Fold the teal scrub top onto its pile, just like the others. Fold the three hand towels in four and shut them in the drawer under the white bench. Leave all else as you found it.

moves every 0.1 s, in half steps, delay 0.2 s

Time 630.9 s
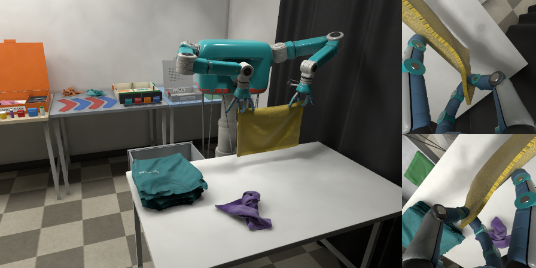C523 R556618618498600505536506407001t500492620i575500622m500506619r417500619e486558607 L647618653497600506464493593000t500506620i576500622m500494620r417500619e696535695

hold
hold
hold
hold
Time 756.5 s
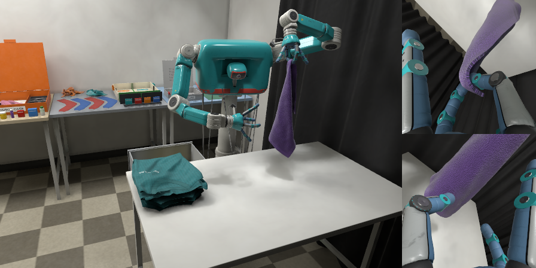C523 R570626592598508519519500402056t500465623i590500614m500535623r404500608e474619639 L613553608509589455466545583001t500507621i583500619m500493621r415500617e673528654

R476508496
R478512497
R480514497500500498500
R480514499501500496500
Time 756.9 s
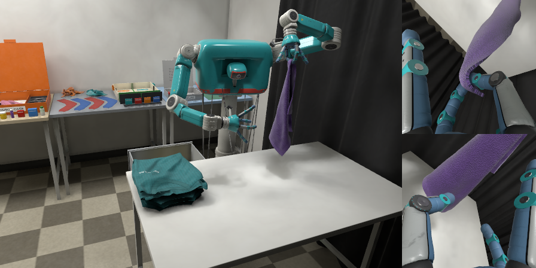C523 R565629591598508519519500402056t500465623i590500614m500535623r404500608e472619640 L613553608509589455466545583001t500507621i583500619m500493621r415500617e673528654

R482516501501500496500
R486518502501500496500
R490518502501500496500
R492516501501500496500
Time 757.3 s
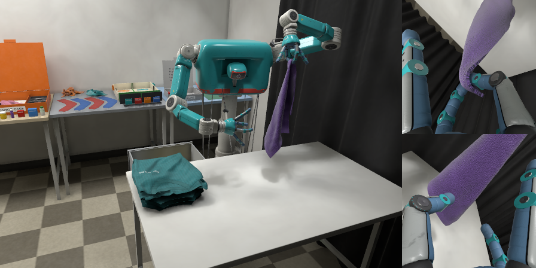C523 R562632591598505519519500402056t500465623i590500614m500535623r404500608e472621642 L613553608509589455466545583001t500507621i583500619m500493621r415500617e673528654

R496510501
R498506502500500498500
hold
hold
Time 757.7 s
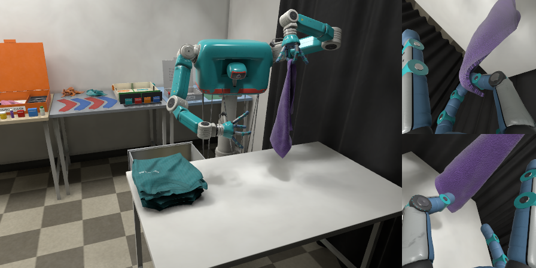C523 R561635591598503519519500402056t500465623i590500614m500535623r404500608e473621642 L613553608509589455466545583001t500507621i583500619m500493621r415500617e673528654

hold
hold
hold
hold
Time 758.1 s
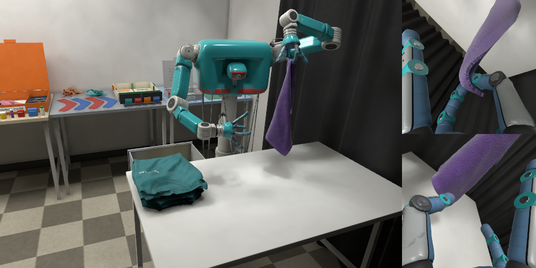C523 R561635591598503519519500402056t500465623i590500614m500535623r404500608e473621642 L613553608509589455466545583001t500507621i583500619m500493621r415500617e673528654

hold
hold
hold
hold
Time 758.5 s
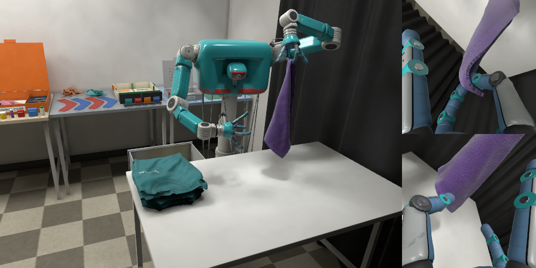C523 R561635591598503519519500402056t500465623i590500614m500535623r404500608e473621642 L613553608509589455466545583001t500507621i583500619m500493621r415500617e673528654

hold
hold
hold
hold
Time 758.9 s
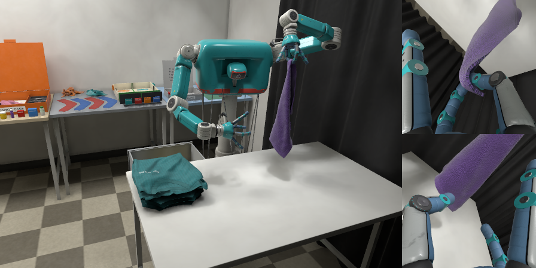C523 R561635591598503519519500402056t500465623i590500614m500535623r404500608e473621642 L613553608509589455466545583001t500507621i583500619m500493621r415500617e673528654

hold
hold
hold
hold
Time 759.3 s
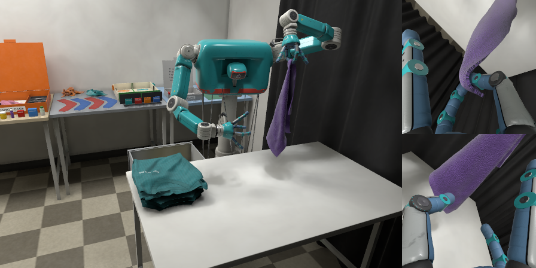C523 R561635591598503519519500402056t500465623i590500614m500535623r404500608e473621642 L613553608509589455466545583001t500507621i583500619m500493621r415500617e673528654

hold
hold
hold
hold
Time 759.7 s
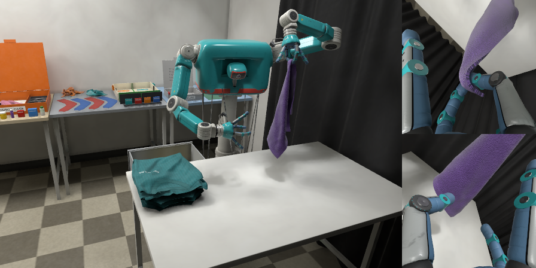C523 R561635591598503519519500402056t500465623i590500614m500535623r404500608e473621642 L613553608509589455466545583001t500507621i583500619m500493621r415500617e673528654

hold
hold
hold
hold
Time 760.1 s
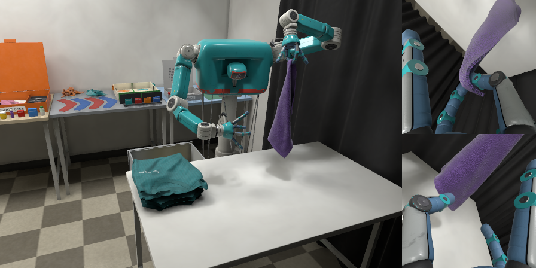C523 R561635591598503519519500402056t500465623i590500614m500535623r404500608e473621642 L613553608509589455466545583001t500507621i583500619m500493621r415500617e673528654

hold
hold
hold
hold
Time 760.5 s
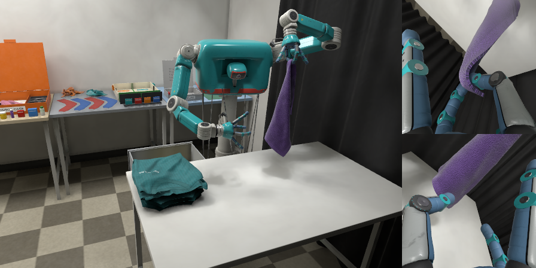C523 R561635591598503519519500402056t500465623i590500614m500535623r404500608e473621642 L613553608509589455466545583001t500507621i583500619m500493621r415500617e673528654

hold
hold
hold
hold
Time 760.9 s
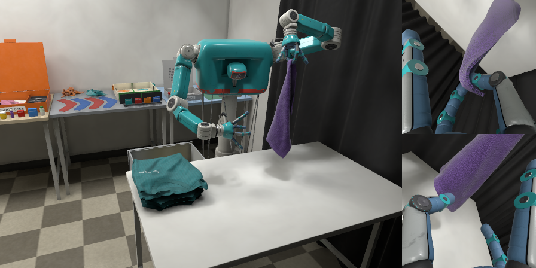C523 R561635591598503519519500402056t500465623i590500614m500535623r404500608e473621642 L613553608509589455466545583001t500507621i583500619m500493621r415500617e673528654

hold
hold
hold
hold
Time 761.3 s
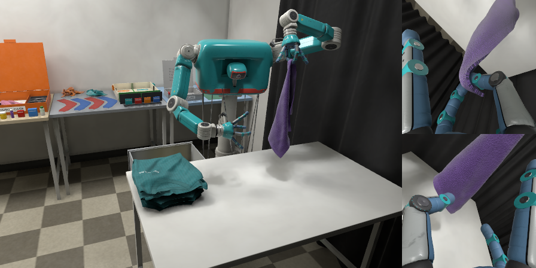C523 R561635591598503519519500402056t500465623i590500614m500535623r404500608e473621642 L613553608509589455466545583001t500507621i583500619m500493621r415500617e673528654

hold
hold
hold
hold
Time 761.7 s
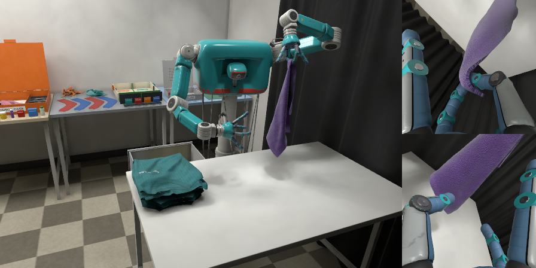C523 R561635591598503519519500402056t500465623i590500614m500535623r404500608e473621642 L613553608509589455466545583001t500507621i583500619m500493621r415500617e673528654

hold
hold
hold
hold
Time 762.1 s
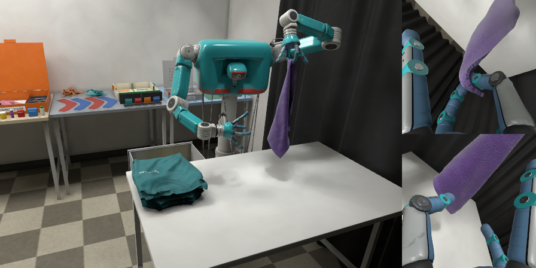C523 R561635591598503519519500402056t500465623i590500614m500535623r404500608e473621642 L613553608509589455466545583001t500507621i583500619m500493621r415500617e673528654

hold
hold
hold
hold
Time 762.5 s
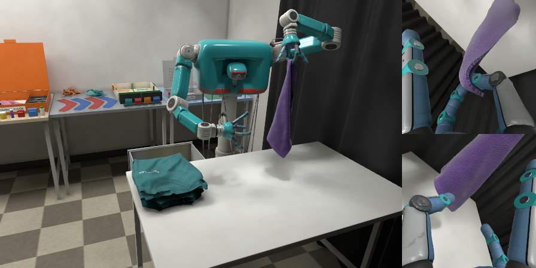C523 R561635591598503519519500402056t500465623i590500614m500535623r404500608e473621642 L613553608509589455466545583001t500507621i583500619m500493621r415500617e673528654

hold
hold
hold
L500496502500496502500e501494504
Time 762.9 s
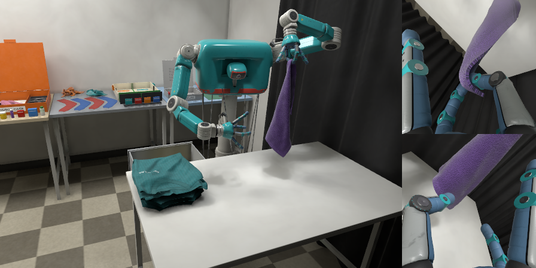C523 R561635591598503519519500402056t500465623i590500614m500535623r404500608e473621642 L613553608509589455466545583001t500507621i583500619m500493621r415500617e673528654

L502498502500492502500e503488508
L504498501501488504500e502482510
L504500501501484506500
L504498499501480508500
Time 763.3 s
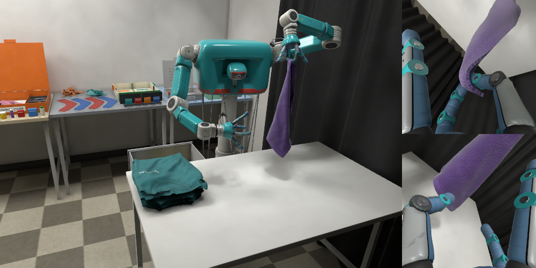C523 R561635591598503519519500402056t500465623i590500614m500535623r404500608e473621642 L613553608509589456461544581001t500507621i583500619m500493621r415500617e673526655

L506500499501476508500
L506500499501476510500
L506500499501476510500
L506500499503476508500
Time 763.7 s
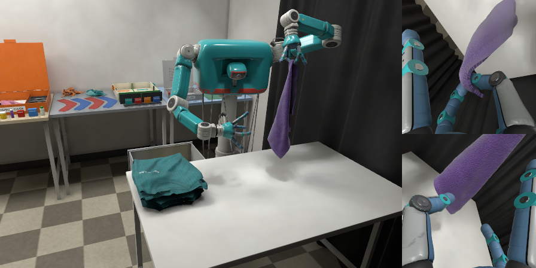C523 R561635591598503519519500402056t500465623i590500614m500535623r404500608e473621642 L614554607511590459443540572001t500507621i583500619m500493621r415500617e673526655

L506500499503476508500
L506500499501476508500
L506502499501474508500
L506500501501476510500
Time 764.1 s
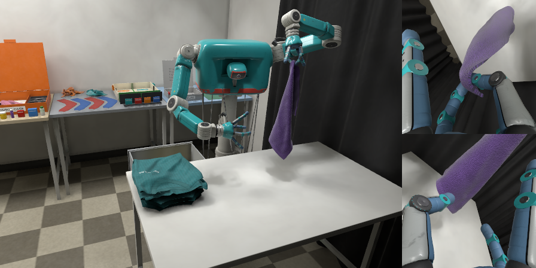C523 R561635591598503519519500402056t500465623i590500614m500535623r404500608e473621642 L616554607512592462430535563001t500507621i583500619m500493621r415500617e673526655

L506500501502476510500
L506500499503476508500
L506500499501476508500
L506500499501476508500
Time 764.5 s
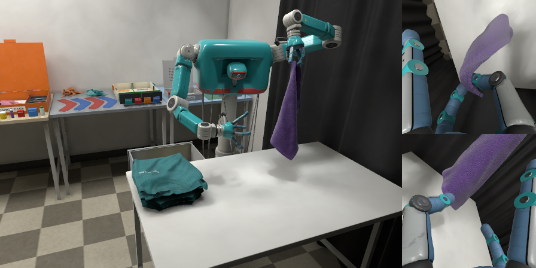C523 R561635591598503519519500402056t500465623i590500614m500535623r404500608e473621642 L617555606512593465418529549001t500507621i583500619m500493621r415500617e673526655

L506500499501476510500
L506500499501474510500
L506500499501474508500e501496504
L506500499501476508500e501484510
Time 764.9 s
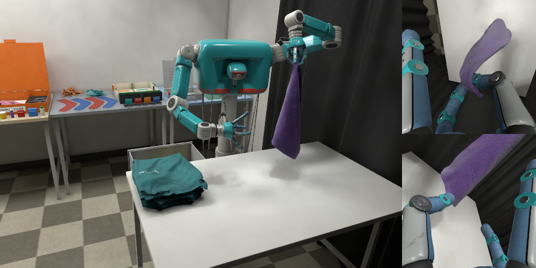C523 R561635591598503519519500402056t500465623i590500614m500535623r404500608e473621642 L619556606512594468408523533000t500507621i583500619m500493621r415500617e673527655

L506498499501476508500e500480512
L508498501501474506500
L506500501501474506500
L506500499501476506500
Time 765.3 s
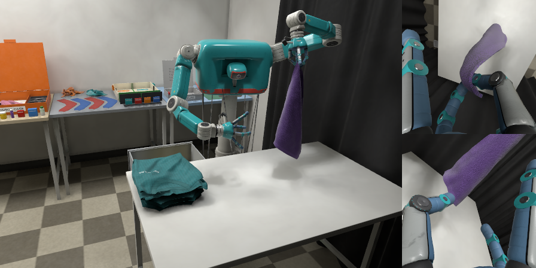C523 R561635591598503519519500402056t500465623i590500614m500535623r404500608e473622642 L620556605512595471403517515000t500507620i583500619m500493621r415500617e673524657

L507502497501476506500
L506500499499474506500
L506500501499474506500
L506500499501474506500
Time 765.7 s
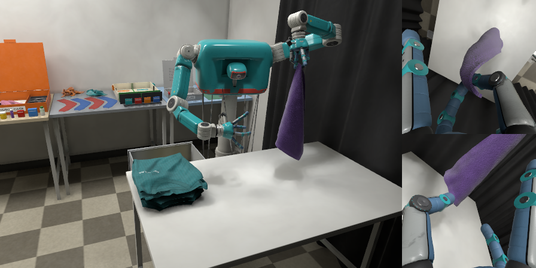C523 R561635591598503519519500402056t500465623i590500614m500535623r404500608e473622642 L622557604513596474401512497000t500507620i583500619m500493621r415500617e673524657

L506500499501476506500
L506500499501476506500
L506500499501474508500
L506500499499474508500e501496504
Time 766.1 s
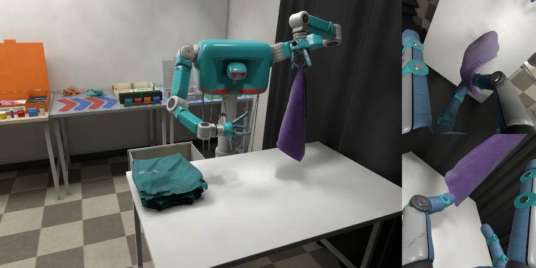C523 R561635591598503519519500402056t500465623i590500614m500535623r404500608e473622642 L623558604513596477403508479000t500507620i583500619m500493621r415500617e673525657

L506500499499474506500e501486508
L506500501501476506500e499480510
L506500501501476506500
L506500499499478506500
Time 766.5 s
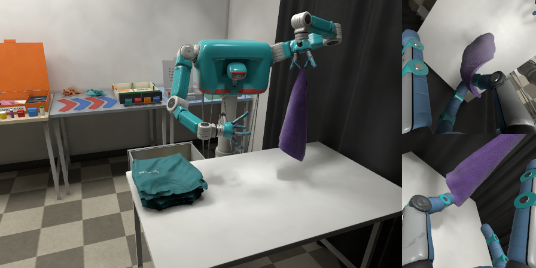C523 R561635591598503519519500402056t500465623i590500614m500535623r404500608e473621642 L625558603512597480409502459000t500507620i583500619m500493621r415500617e673522658

L504498499499484504500e493464517
L502498500502488502500e485434532
L502496502500488502500e483434534
L501496504500492502500e489460523
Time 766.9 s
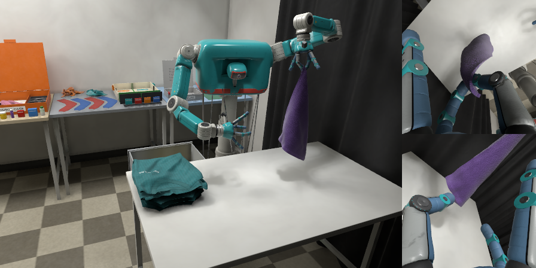C523 R561635591598503519519500402056t500465623i590500614m500535623r404500608e473621642 L626559603511598482414500449000t500507620i583500619m500493621r415500617e672515662

L504496503500496502500e497484510
hold
hold
hold
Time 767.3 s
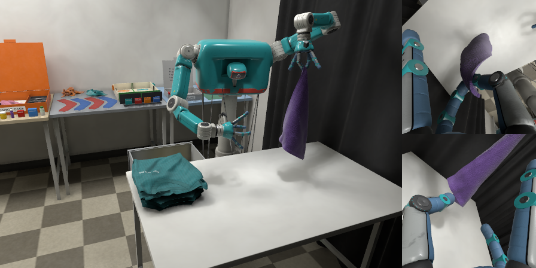C523 R561635591598503519519500402056t500465623i590500614m500535623r404500608e473621642 L626559603511598482416499445000t500507620i583500619m500493621r415500617e670510664

hold
hold
hold
hold
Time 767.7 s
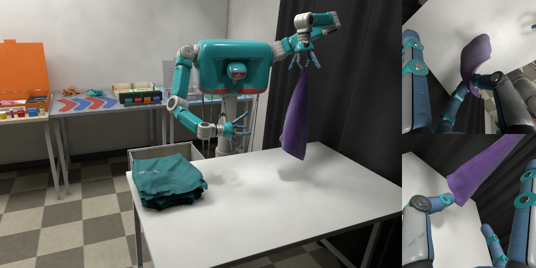C523 R561635591598503519519500402056t500465623i590500614m500535623r404500608e473621642 L626559603511598482416499445000t500507620i583500619m500493621r415500617e670510664

L497496504
hold
hold
hold
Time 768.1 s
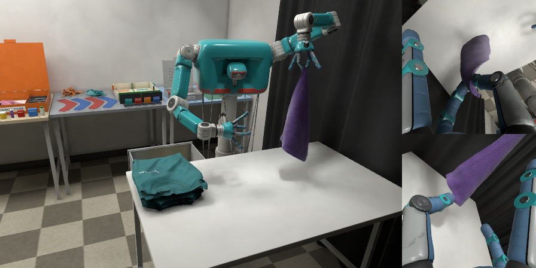C523 R561635591598503519519500402056t500465623i590500614m500535623r404500608e473621642 L626559603511598482416499445000t500507620i583500619m500493621r415500617e670510664

L500498502
hold
hold
hold
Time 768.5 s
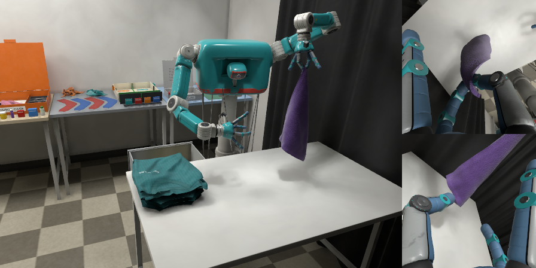C523 R561635591598503519519500402056t500465623i590500614m500535623r404500608e473621642 L626559603511598482416499445000t500507620i583500619m500493621r415500617e670510664

hold
hold
hold
hold
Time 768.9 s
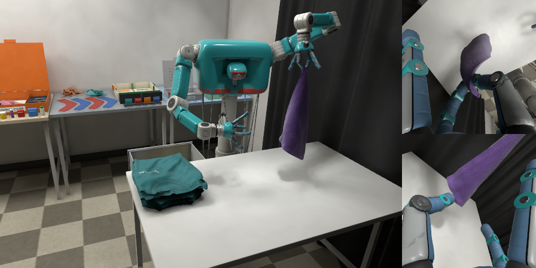C523 R561635591598503519519500402056t500465623i590500614m500535623r404500608e473621642 L626559603511598482416499445000t500507620i583500619m500493621r415500617e670510664

hold
hold
hold
hold
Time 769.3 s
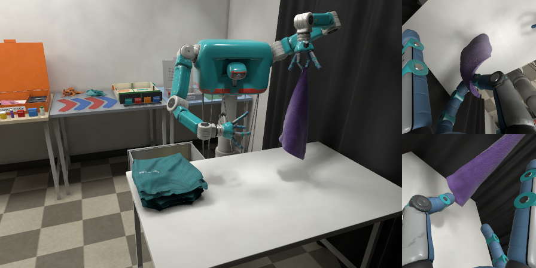C523 R561635591598503519519500402056t500465623i590500614m500535623r404500608e473621642 L626559603511598482416499445000t500507620i583500619m500493621r415500617e670510664

hold
hold
hold
hold
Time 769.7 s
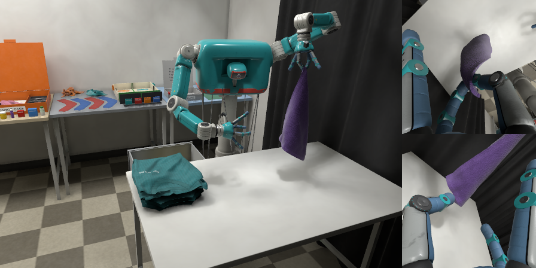C523 R561635591598503519519500402056t500465623i590500614m500535623r404500608e473621642 L626559603511598482416499445000t500507620i583500619m500493621r415500617e670510664

hold
hold
hold
hold
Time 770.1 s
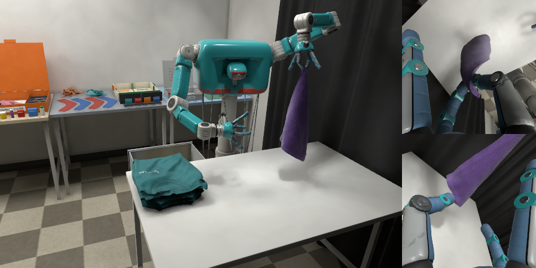C523 R561635591598503519519500402056t500465623i590500614m500535623r404500608e473621642 L626559603511598482416499445000t500507620i583500619m500493621r415500617e670510664

hold
hold
hold
hold
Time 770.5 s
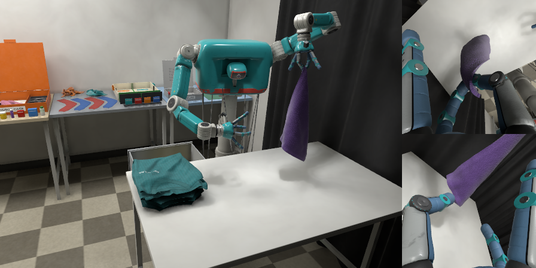C523 R561635591598503519519500402056t500465623i590500614m500535623r404500608e473621642 L626559603511598482416499445000t500507620i583500619m500493621r415500617e670510664

hold
hold
hold
hold
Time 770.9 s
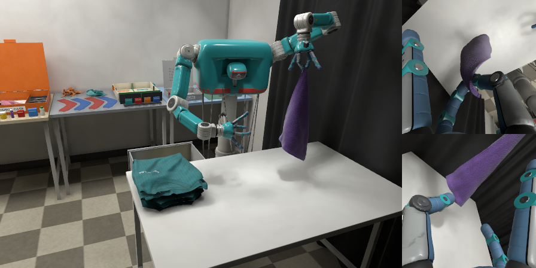C523 R561635591598503519519500402056t500465623i590500614m500535623r404500608e473621642 L626559603511598482416499445000t500507620i583500619m500493621r415500617e670510664

hold
hold
hold
hold
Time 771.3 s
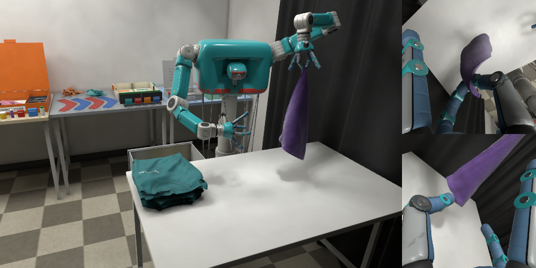C523 R561635591598503519519500402056t500465623i590500614m500535623r404500608e473621642 L626559603511598482416499445000t500507620i583500619m500493621r415500617e670510664

hold
hold
hold
hold
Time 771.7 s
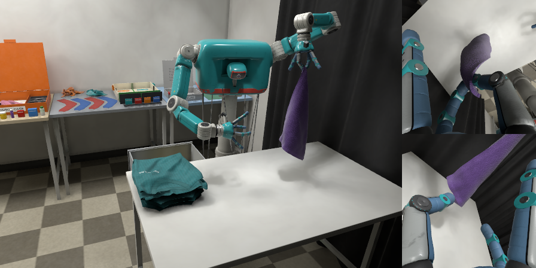C523 R561635591598503519519500402056t500465623i590500614m500535623r404500608e473621642 L626559603511598482416499445000t500507620i583500619m500493621r415500617e670510664

hold
hold
hold
hold
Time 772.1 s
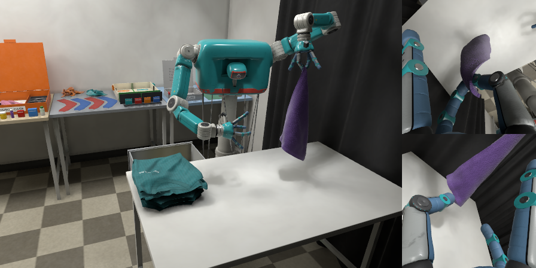C523 R561635591598503519519500402056t500465623i590500614m500535623r404500608e473621642 L626559603511598482416499445000t500507620i583500619m500493621r415500617e670510664

hold
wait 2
L499496504502500500500
L497496506506500503500
L495498509511500506500
